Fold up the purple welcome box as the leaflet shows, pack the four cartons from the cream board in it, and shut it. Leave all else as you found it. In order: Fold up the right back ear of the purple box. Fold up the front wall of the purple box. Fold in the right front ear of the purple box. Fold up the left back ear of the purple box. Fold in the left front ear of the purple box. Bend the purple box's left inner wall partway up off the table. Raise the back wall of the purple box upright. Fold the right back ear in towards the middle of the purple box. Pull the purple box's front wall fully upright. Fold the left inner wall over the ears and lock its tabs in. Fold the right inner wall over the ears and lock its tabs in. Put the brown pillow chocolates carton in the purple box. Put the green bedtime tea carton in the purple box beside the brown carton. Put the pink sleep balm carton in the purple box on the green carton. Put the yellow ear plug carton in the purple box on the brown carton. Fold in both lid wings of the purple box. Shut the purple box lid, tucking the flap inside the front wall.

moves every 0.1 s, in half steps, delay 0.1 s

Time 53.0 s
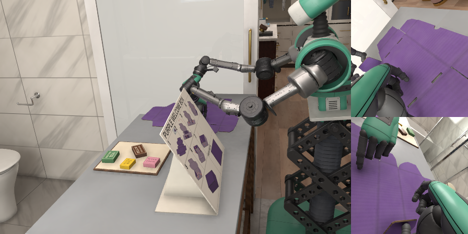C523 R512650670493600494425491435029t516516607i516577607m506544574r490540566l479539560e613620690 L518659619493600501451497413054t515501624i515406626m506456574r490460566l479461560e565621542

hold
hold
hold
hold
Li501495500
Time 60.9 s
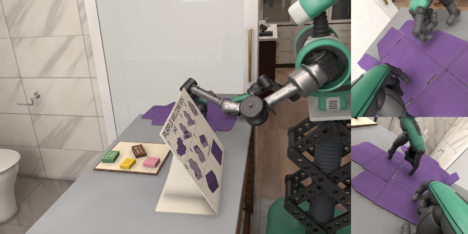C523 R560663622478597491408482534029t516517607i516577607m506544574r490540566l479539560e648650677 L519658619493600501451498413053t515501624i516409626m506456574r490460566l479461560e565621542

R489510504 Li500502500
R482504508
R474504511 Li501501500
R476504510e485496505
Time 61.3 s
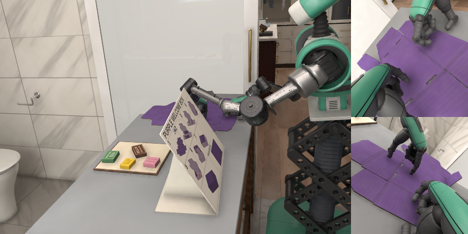C523 R558664623478597491408482534029t516517607i516577607m506544574r490540566l479539560e647650677 L519658619493600501451498413053t515501624i515408626m506456574r490460566l479461560e565621542

R485504505 Li501501500
Rt500501500 Li501500500
hold
Li501499501
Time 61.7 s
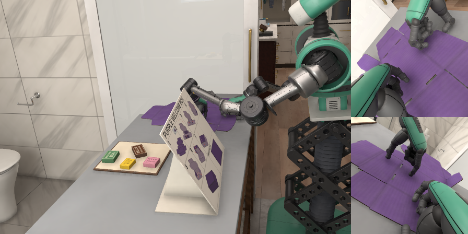C523 R556664624479597491407483534031t516515607i516577607m506544574r490540566l479539560e646649678 L519659619493600501451497413054t515501624i515408625m506456574r490460566l479461560e565621542

R487504506t500502499 Li501499501
R485504507
R484500507t500503499 Li501498500
R483494506t500504499
R485488505t500505498
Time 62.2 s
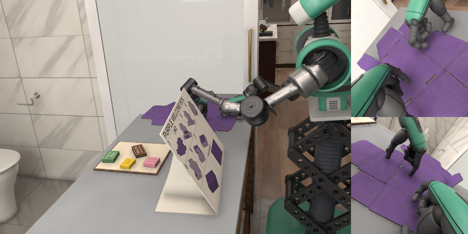C523 R556664624479597491407483533032t516514608i516577607m506544574r490540566l479539560e645649678 L519659619493600501451497413054t515501624i514407626m506456574r490460566l479461560e565621542

R487482504 Li503498500
R485476507t501506497 Li503498500
R482470508t501506497 Li503498500
R475466508
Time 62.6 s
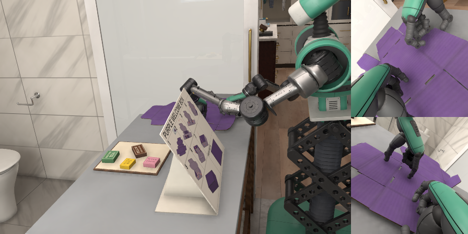C523 R555660624479597491407483533031t516514608i516577607m506544574r490540566l479539560e643649677 L518659619493600501452497412054t515501624i513406625m506456574r490460566l479461560e565621542

R471462509t500506496 Li505498501
R471466509t500500499
R472470511t500497501
R470476512
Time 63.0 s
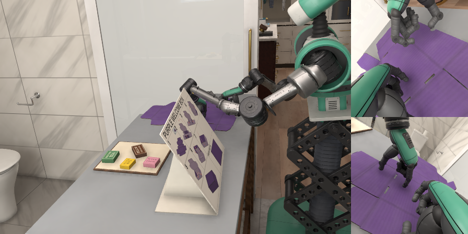C523 R550652626478597492408482534026t516520605i516577607m506544574r490540566l479539560e637647676 L518659619493600501452497412055t515501624i514405625m506456574r490460566l479461560e565621542

R470482512 Li505500500
R485494507
R510508499t500499500
R536520488e526506508 Li505500501
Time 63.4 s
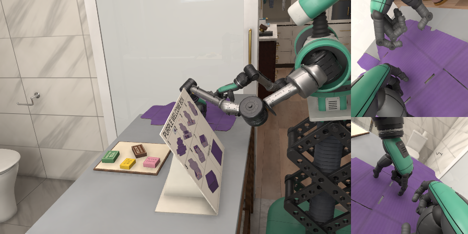C523 R546650628478597492408482534028t516517606i516577607m506544574r490540566l479539560e635647676 L518659619493600501452497412055t515501624i514405625m506456574r490460566l479461560e565621542

R553524481 Li505501501
R556532480
R549542484
R532538489
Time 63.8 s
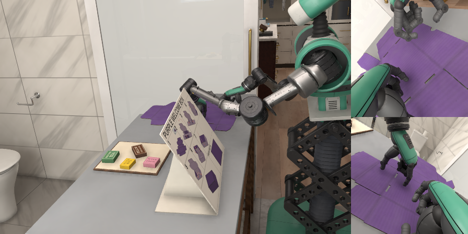C523 R557655624478597492408482534029t516517607i516577607m506544574r490540566l479539560e644649677 L518659619493600501452497412055t515501624i514405625m506456574r490460566l479461560e565621542

R513520496 Li506501501
hold
R498502501
hold
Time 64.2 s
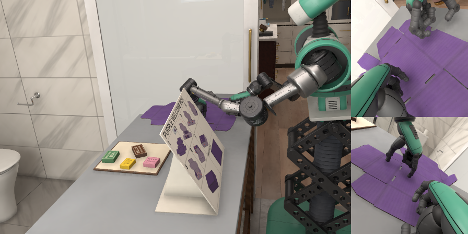C523 R560659623478597492408482534029t516517607i516577607m506544574r490540566l479539560e646649677 L518659619493600501452497412055t515501624i515405625m506456574r490460566l479461560e565621542

hold
Li505501502
hold
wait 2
Li506501500
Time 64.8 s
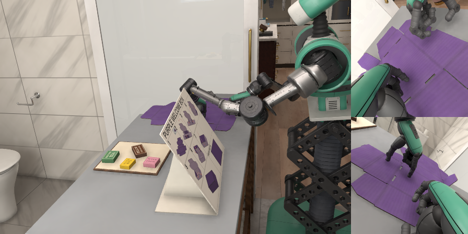C523 R560659623478597492408482534029t516517607i516577607m506544574r490540566l479539560e646649677 L518659619493600501452498412055t515501624i515406626m506456574r490460566l479461560e565621542

hold
R499504503
R496514506
R492524507
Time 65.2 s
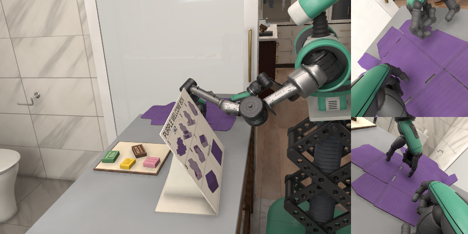C523 R560661623478597492408482534029t516517607i516577607m506544574r490540566l479539560e647650678 L518659619493600501452498412055t515501624i515405625m506456574r490460566l479461560e565621542

R492526507
R495522504 Li505502500
R492512502
R487504504 Li505502501
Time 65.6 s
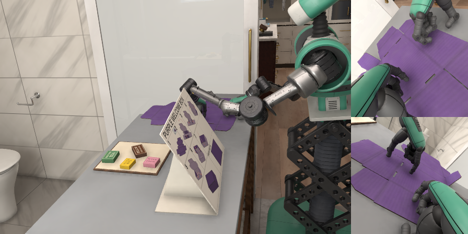C523 R559664624478597491408482534029t516517607i516577607m506544574r490540566l479539560e648650678 L518659619493600501452497412055t515501624i515405624m506456574r490460566l479461560e565621542

R478504509
R474504511
R482502508t499499500
Rt499500500
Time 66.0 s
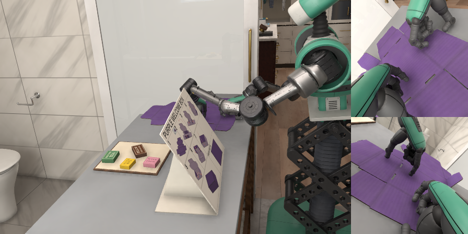C523 R556664625479597491407483534031t516515607i516577607m506544574r490540566l479539560e646649678 L518659619493600501453497412055t515501624i515406625m506456574r490460566l479461560e565621542

hold
R492504502
Rt499502499
R489504506
R485504507t500503499e494496506
hold
